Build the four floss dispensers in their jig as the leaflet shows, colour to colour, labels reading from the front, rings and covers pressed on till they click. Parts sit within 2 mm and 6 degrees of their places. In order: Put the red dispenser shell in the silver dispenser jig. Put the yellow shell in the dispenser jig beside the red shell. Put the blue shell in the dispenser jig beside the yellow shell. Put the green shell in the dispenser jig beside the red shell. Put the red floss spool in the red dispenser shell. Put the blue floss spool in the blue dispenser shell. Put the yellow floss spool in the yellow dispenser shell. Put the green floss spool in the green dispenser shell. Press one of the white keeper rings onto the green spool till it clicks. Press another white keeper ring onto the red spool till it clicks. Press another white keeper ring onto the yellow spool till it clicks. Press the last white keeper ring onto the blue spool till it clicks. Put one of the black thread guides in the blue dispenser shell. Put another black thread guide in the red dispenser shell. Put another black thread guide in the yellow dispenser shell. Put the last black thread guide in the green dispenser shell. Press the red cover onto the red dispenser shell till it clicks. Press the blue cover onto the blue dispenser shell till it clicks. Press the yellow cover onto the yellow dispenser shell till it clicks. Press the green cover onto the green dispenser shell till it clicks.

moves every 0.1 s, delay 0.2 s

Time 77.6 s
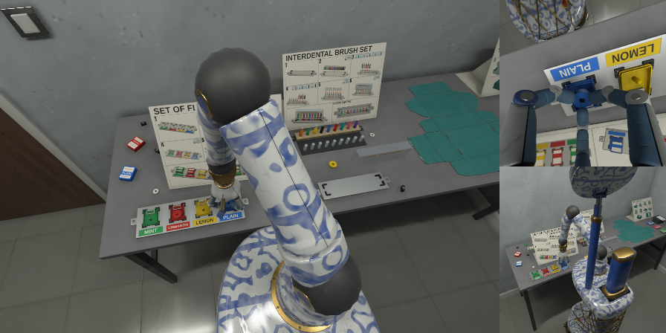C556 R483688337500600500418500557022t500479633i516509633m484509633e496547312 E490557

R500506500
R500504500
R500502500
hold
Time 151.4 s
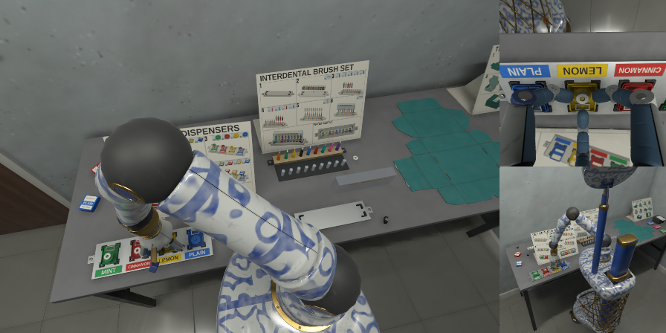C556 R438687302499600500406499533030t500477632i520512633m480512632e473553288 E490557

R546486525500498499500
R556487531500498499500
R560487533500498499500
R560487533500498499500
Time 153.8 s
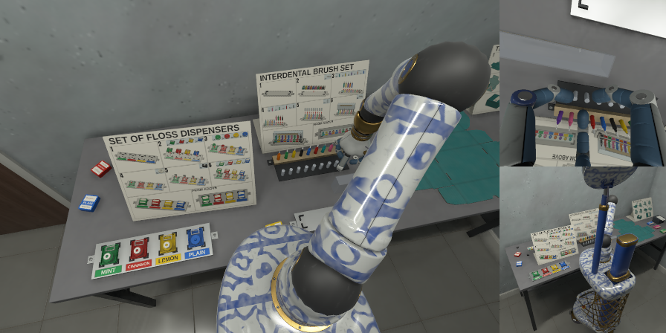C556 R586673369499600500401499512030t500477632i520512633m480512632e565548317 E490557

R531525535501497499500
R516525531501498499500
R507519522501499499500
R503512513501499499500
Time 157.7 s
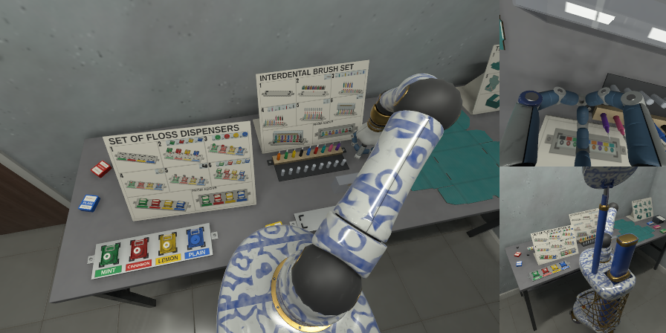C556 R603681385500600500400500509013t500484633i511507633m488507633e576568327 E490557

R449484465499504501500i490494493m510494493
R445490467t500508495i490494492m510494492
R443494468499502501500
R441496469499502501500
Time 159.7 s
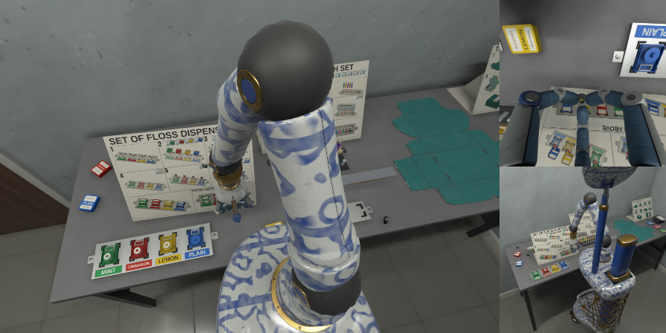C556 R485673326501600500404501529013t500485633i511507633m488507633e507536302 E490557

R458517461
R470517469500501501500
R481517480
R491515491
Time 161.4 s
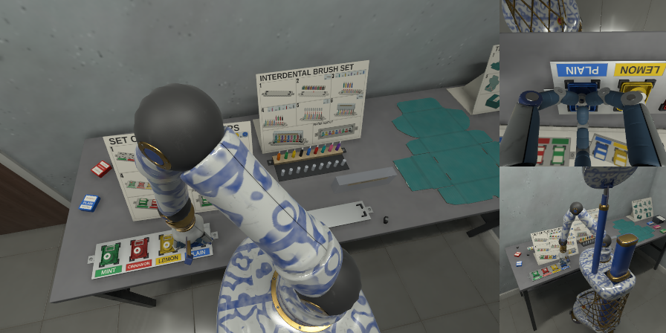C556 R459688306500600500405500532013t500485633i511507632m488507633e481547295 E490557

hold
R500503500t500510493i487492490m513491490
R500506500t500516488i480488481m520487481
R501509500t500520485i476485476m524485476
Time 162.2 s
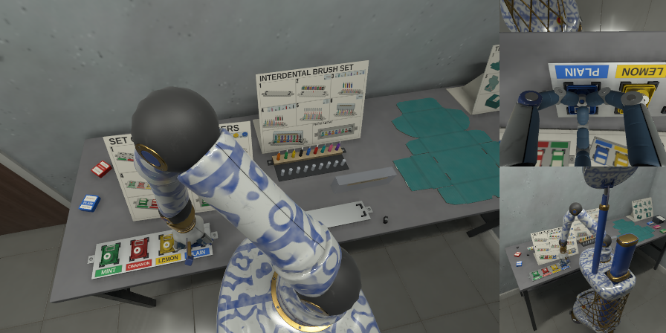C556 R459689306500600500405500532013t500485631i512507632m488508632e480549296 E490557

R500503500
R500502500
hold
hold
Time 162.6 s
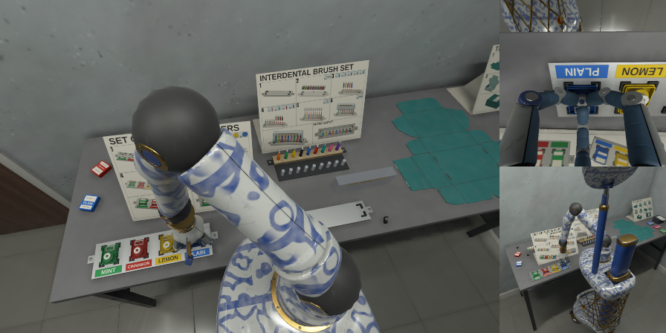C556 R459689306500600500405500532013t500485632i512507632m488507632e480548295 E490557

R500500500
hold
hold
hold
R500500500
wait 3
Rt500515490i481489483m519489483
Rt500504497i494496496m506496496
Rt500499500i501500500m499500500
Rt500498500i501501500m499501500
Rt500497500i502501500m498501500
Rt500497500i503502500m497502500
Rt500494500i507504500m494503500
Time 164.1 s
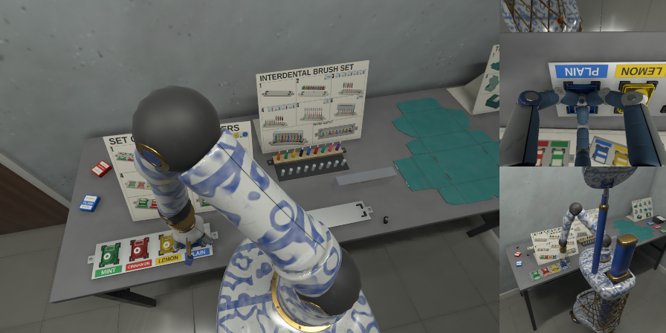C556 R459689306500600500405500532013t500484632i512507633m487507633e481548295 E490557

Rt500493500i508504500m493504500
Rm494503500
hold
hold
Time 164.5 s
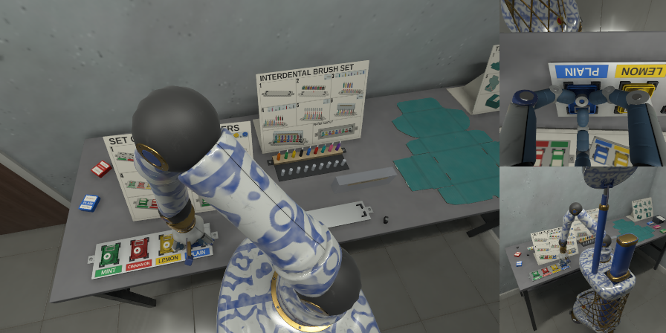C556 R459689306500600500405500532026t500478632i518511633m482510633e481548295 E490557

hold
R500498500
R501493501500501500500
R504488503500502500500
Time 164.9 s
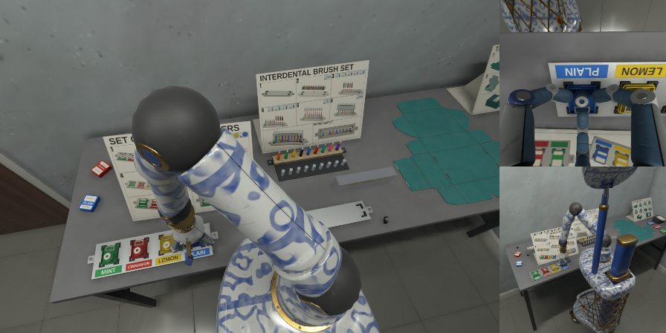C556 R459689306500600500405500532033t500475632i521512633m479512633e481548295 E490557

R511484511500507500500
R520482520500512500500
R530482529500518500500
R538484534500522500500
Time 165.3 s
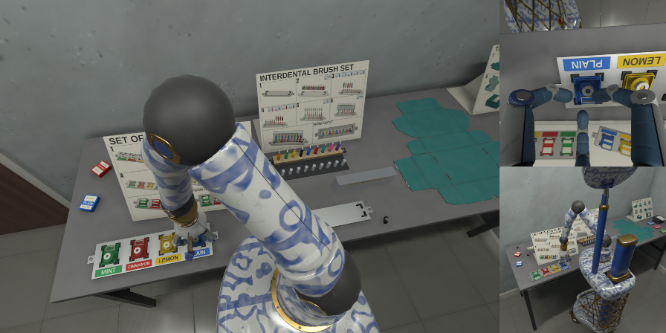C556 R462683309500600500408500539033t500475632i521512633m479512633e485545295 E490557

R543485533499524500500
R545487529500524500500
R550489525500523499500
R553492521500522499500
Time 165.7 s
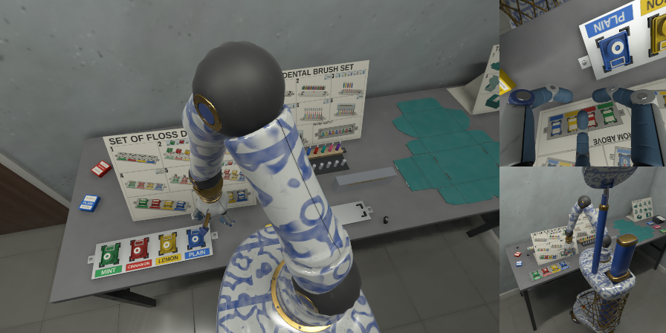C556 R478676322499600500425500567033t500475632i521512633m479512633e498539300 E490557

R556495517500522499500
R557499515500522500500
R558502513500520500500
R559504511500520499500
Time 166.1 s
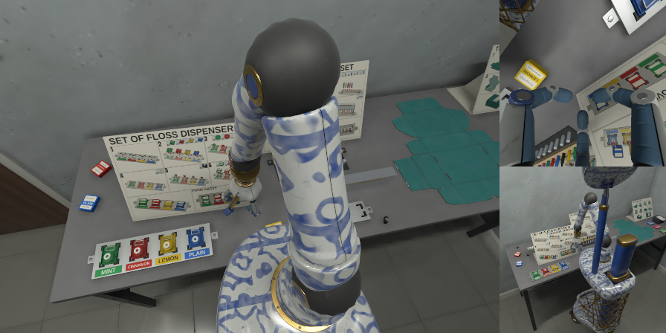C556 R501674331499600500451500587033t500475632i521512633m479512633e511535303 E490557

R560505508500520499500
R560506505500519499500
R560506502500519499500
R560506499500519499500
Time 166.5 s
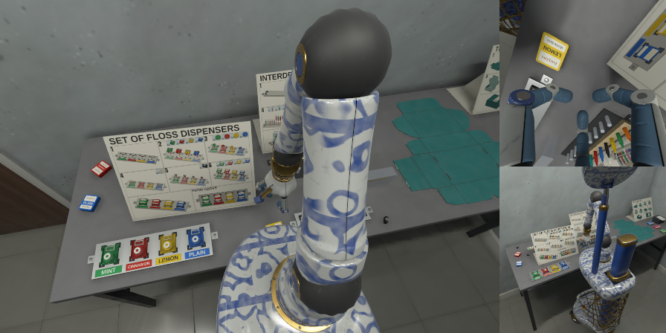C556 R526675335499600500479500598033t500475632i521512633m479512633e526535308 E490557

R561506495500519499500
R561507492500519499500
R560507491500520499500
R560506491500520499500
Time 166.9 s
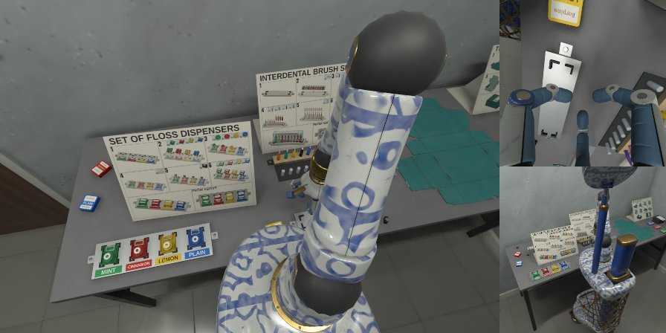C556 R552678334499600500508500600033t500475632i521512633m479512633e541537311 E490557

R559506490500519499500
R559506489500518499500
R559506489500518499500
R559506489500519499500
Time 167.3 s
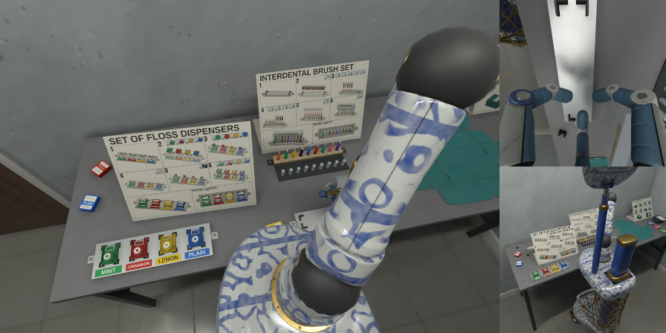C556 R577681330499600500536501593033t500475632i521512633m479512633e558541311 E490557

R559506490500519499500
R557506490500518499500
R548505491500516499500
R537504493500512499500
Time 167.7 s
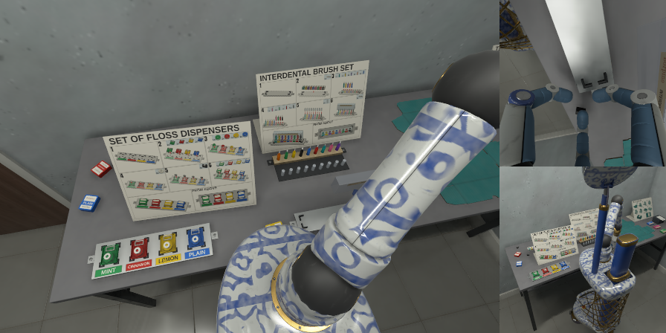C556 R602684326499600500560501580033t500475632i521512633m479512633e572546309 E490557

R524502496501508499500
R514501498501505499500
R507500499
hold
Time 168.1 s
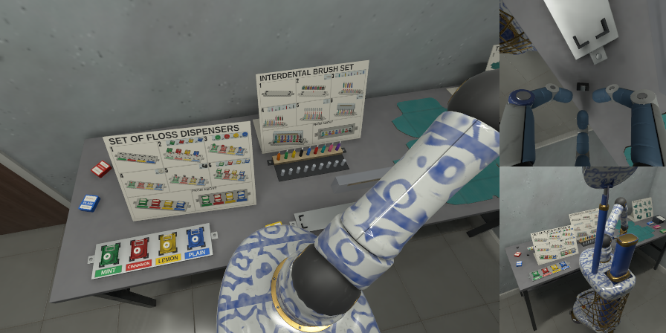C556 R616685323500600500573500569033t500475632i521512633m479512633e580551307 E490557

hold
hold
hold
R497505500
R496511500
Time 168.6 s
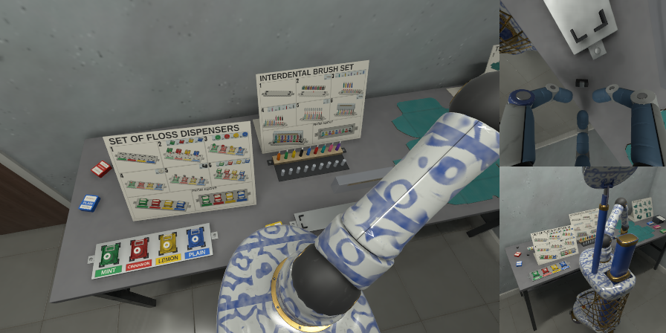C556 R618685323500600500573500568033t500475632i521512633m479512633e581552307 E490557

R497514500
R500513500
R500510500
R500507500
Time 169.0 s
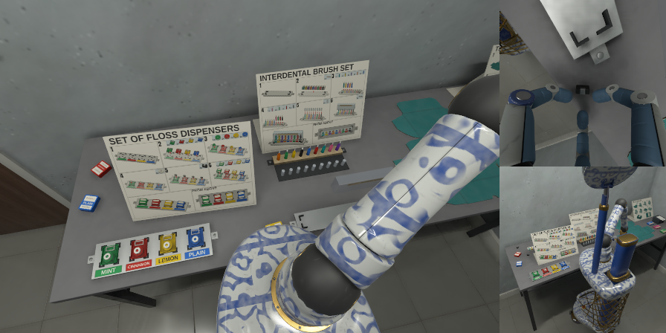C556 R616690323500600500573500568033t500475632i521512633m479512633e582554308 E490557

hold
hold
hold
hold
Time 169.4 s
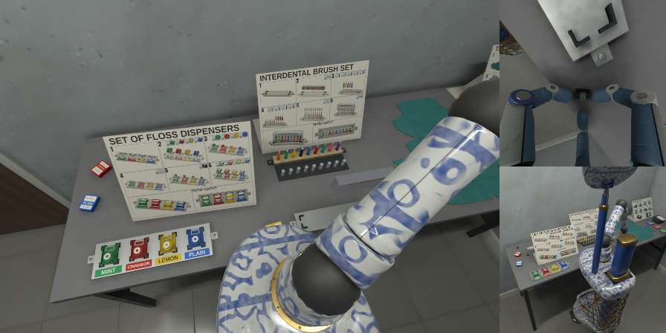C556 R617693323500600500573500568033t500475632i521512633m479512633e584556309 E490557

Rt500503501i497499500m503499500
Rt500506501i495497500m505497500
Rt500505500
Rt500504500i496497500m505497500
Rt500499500i500499500m505497500
hold
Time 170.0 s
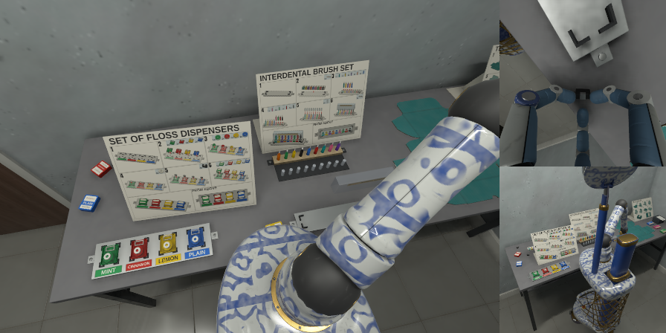C556 R616693323500600500573500568024t500480633i517510633m483510633e584556309 E490557

Rt500499499m505497500
Ri500500499m505497499
Rm505497500
Rm505497500
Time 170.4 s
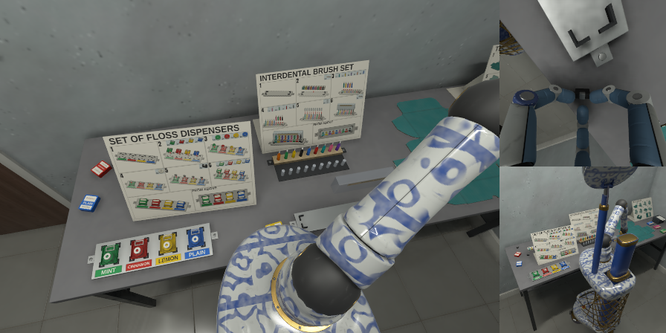C556 R616693323500600500573500568021t500479633i517510633m488507633e584556309 E490557

Rm504498500
Rt500501500
Rt500504499i496498499m502499498
Rt500503500i498499500m502499500
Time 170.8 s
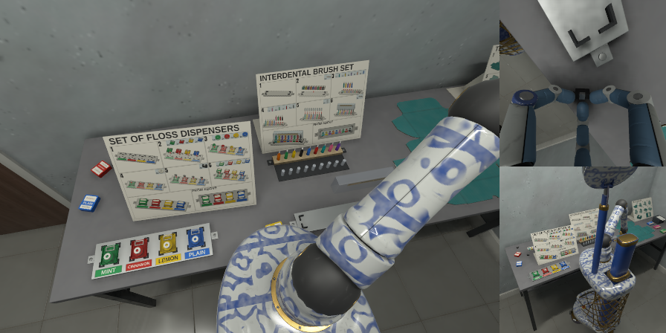C556 R616693323500600500573500568016t500479633i517510632m494504633e584556309 E490557

Rt500502499i499499499m501499499
Rt500503498i497496497m503498498
R500499500
R500492500t500504498i496496497m503498498
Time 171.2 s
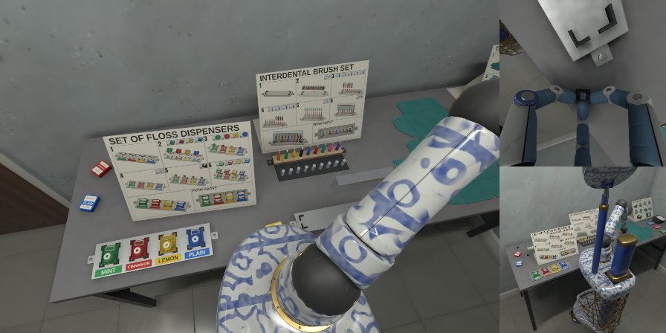C556 R616693323500600500573500568014t500480633i517511633m495503632e584556309 E490557

R499484500499499500500
R492476501499497500500
R482472502500494500500
R464478505500488500500
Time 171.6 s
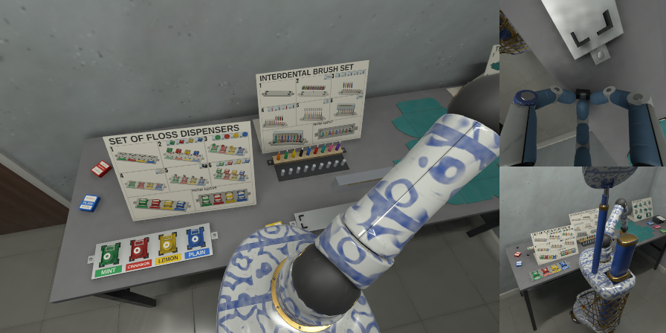C556 R616688323500600500572500569012t500480633i517511633m498501630e582554309 E490557

R448489508500482501500
R441494509499480501500
R440495509499479500500
R440496510500479500500
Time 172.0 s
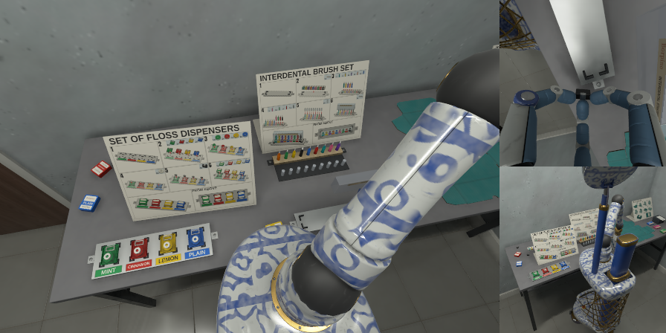C556 R599680325500600500557500582012t500480633i516511633m498501630e571544306 E490557

R440496511500479501500i497495498m501500500
R441495511500479501500
R440495511499479501500
R440495511499479501500
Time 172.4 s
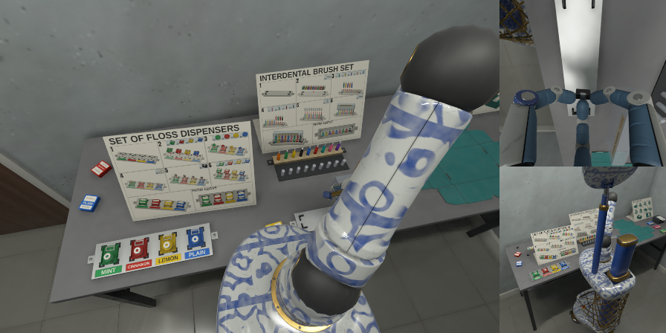C556 R573678329501600500529500596012t500480633i517511633m498501630e558539308 E490557

R441494511500478501500
R440494510500478501500
R440494508500479501500
R440494503500479501500
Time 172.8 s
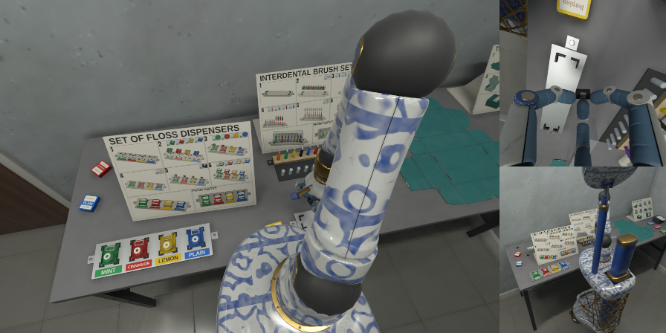C556 R548676334501600500497500600012t500480633i517511633m498501630e542536310 E490557

R440494499500479501500
R440494495500479501500
R441495492500478501500
R441496489500478501500
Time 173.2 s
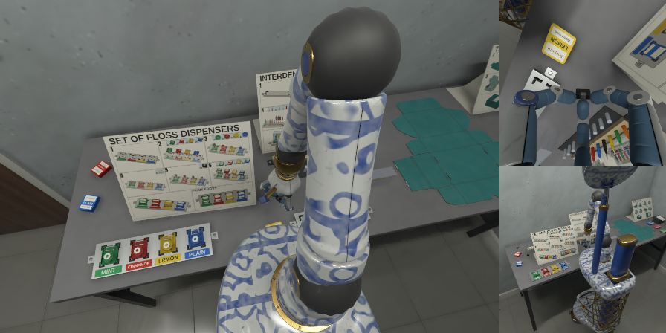C556 R523673335501600500466501594012t500480633i517511633m498501630e527534307 E490557

R441498487500478501500
R442502486500478501500
R444505485500478501500
R445508484499477501500
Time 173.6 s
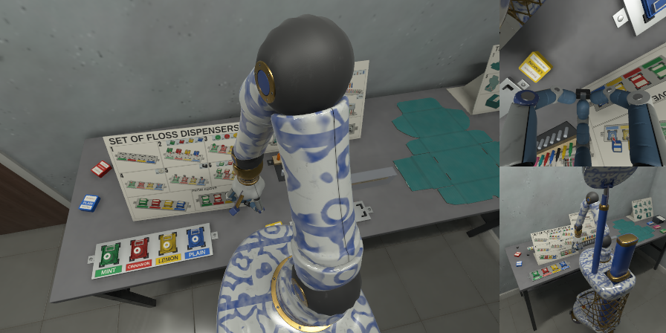C556 R498672330501600500437500578012t500480633i517511633m498501630e514534303 E490557

R446512482499476501500
R446514483500476501500
R448514484500477501500e466516496
R457515486500481501500e470516497
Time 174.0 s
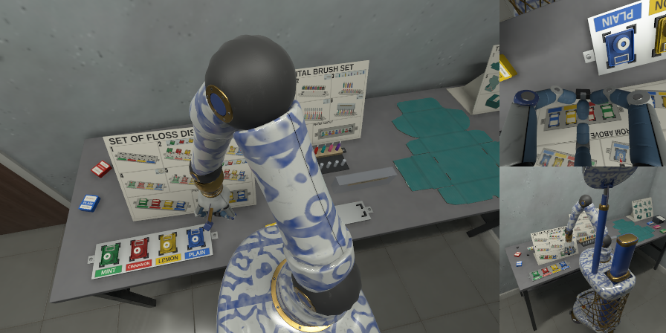C556 R474676323501600499414501552012t500480633i517511633m498501630e501538302 E490557

R469515490500486501500
R483515494500492501500
R493513498
R499507500t500503499i496494497
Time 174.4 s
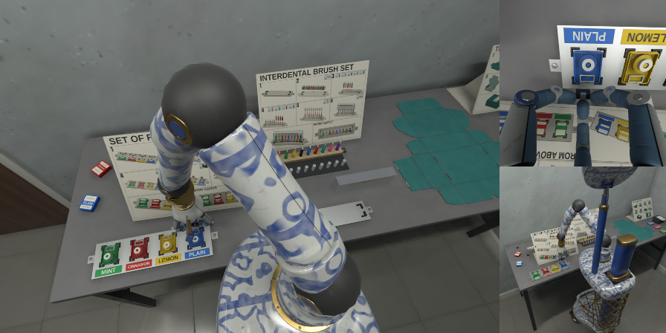C556 R457683318501600499404501528012t500480633i517511633m498501630e488545301 E490557

hold
R501500500
hold
hold
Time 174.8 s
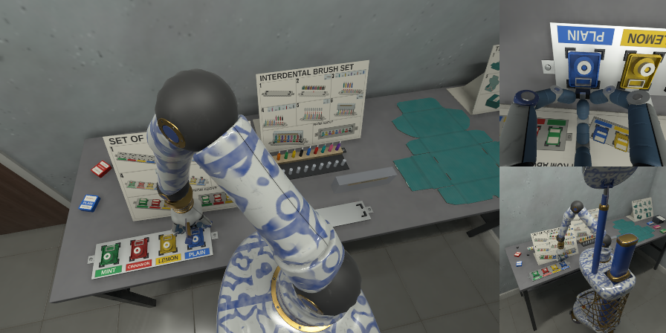C556 R457686317500600499404500527012t500480633i517510633m499501630e485548302 E490557

R501500497500499500500
R501501494500498500500
R500501493
R500502493500499500500
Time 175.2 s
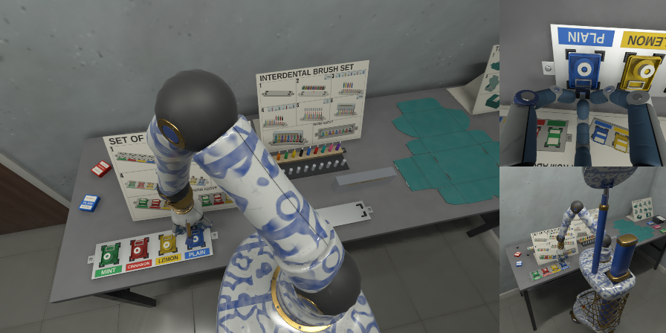C556 R457686316500600499404500527012t500480634i517510633m499501630e485548302 E490557

R501503496
R501504499
R500505500
R500505500
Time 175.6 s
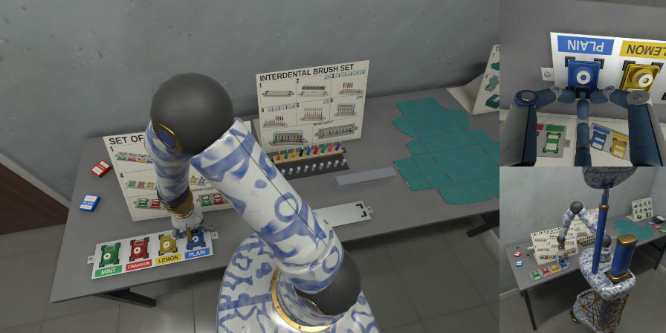C556 R457687314500600500403500525012t500480634i517510633m499501630e484548301 E490557

R500503500
hold
hold
R500500500t500503498i497496498
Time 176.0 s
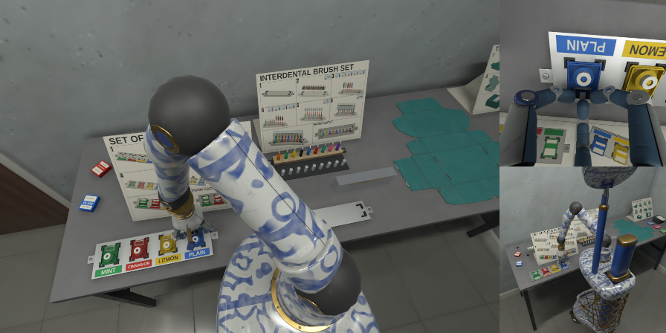C556 R457689314500600499403500525012t500480634i517510633m499501630e483550302 E490557

Rt500501499i499499499
Rt500499500i501500500m499500500
Rt500498500i501501500m499501500
Rt500497500i502501500m498501500
Rt500495500i505503500m491505501
Rt500494500i507503500m483510502
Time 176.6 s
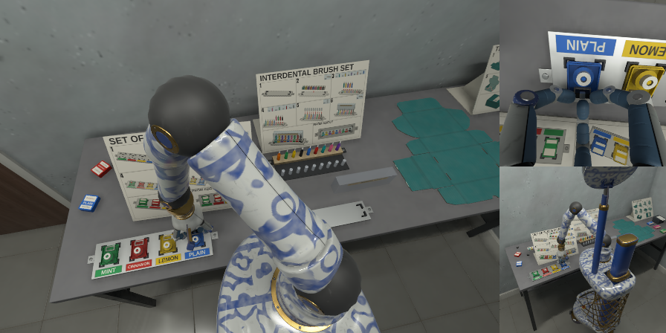C556 R457689314500600499403500525013t500479633i517510633m498501630e483550302 E490557

Rt500498499i504502500m483509502
Rt500501499i501500499
Ri498499500
hold
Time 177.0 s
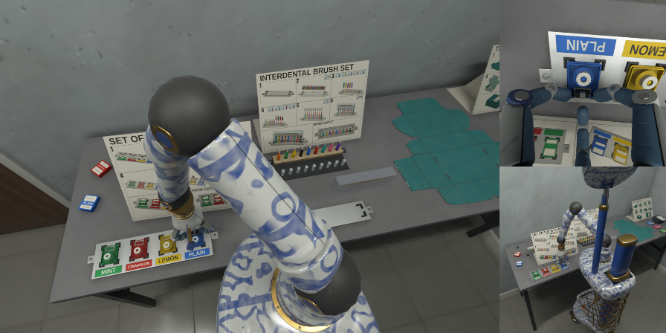C556 R457689314500600499403500525032t500473633i523513633m485509632e483550302 E490557

Ri499499500m499501500
R500499500
R500493500
R500485502501499500500
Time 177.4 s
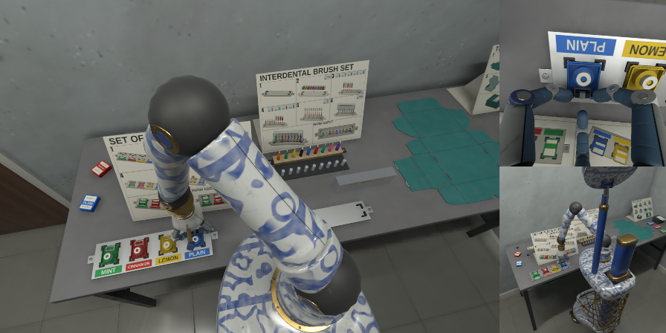C556 R457689314500600499403500525033t500475633i521512633m479512632e483550302 E490557

R501474507
R502464513
R503455520500499500500
R503449526
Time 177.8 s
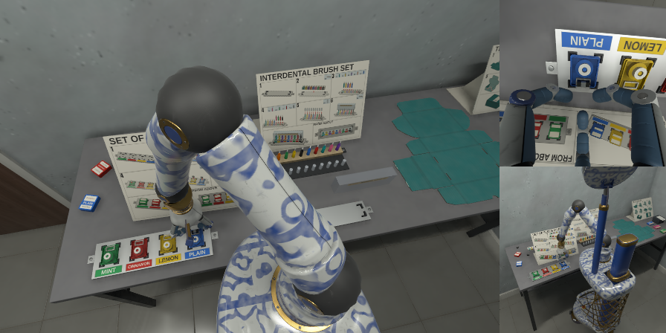C556 R457681316500600500403500524033t500475633i521512633m479512632e487545300 E490557

R503446528499498500500
R502444530
R502445530500498499500
R502445530500498499500
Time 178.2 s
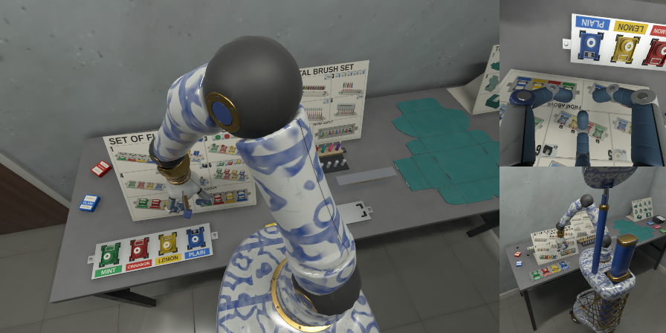C556 R458659327499600500403499522033t500475633i521512633m479512632e502536297 E490557

R503446531
R503446533500498500500
R502448534
R501451535500499499500
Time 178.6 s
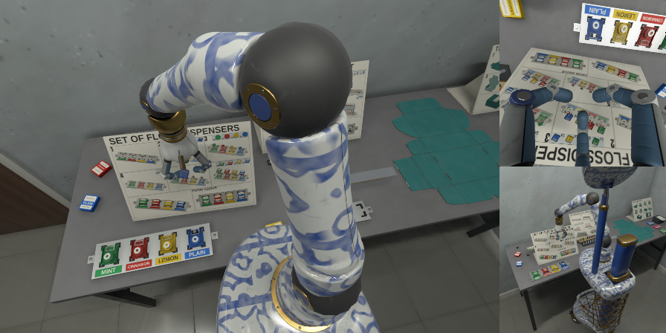C556 R459635340499600500402499520033t500475633i521512633m479512632e511531293 E490557

R501459532500499499500
R501468526
R501479518500499500500
R500488511
